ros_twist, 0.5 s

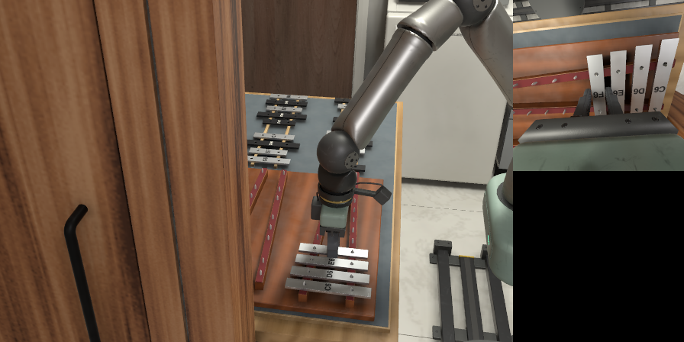R 456 280 917, 0 0 -100, -3 100 0, 27. Base. Camera 359 1256 1714, 21 -82 -53, -97 -23 -3

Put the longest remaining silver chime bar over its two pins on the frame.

twist: {linear: {x: 0.009, y: -0.016, z: 0.061}, angular: {x: 0.00, y: 0.00, z: 0.00}}
gripper: {position: 0.027}
cmd_vel: {linear: {x: 0.000, y: 0.000}, angular: {z: 0.000}}
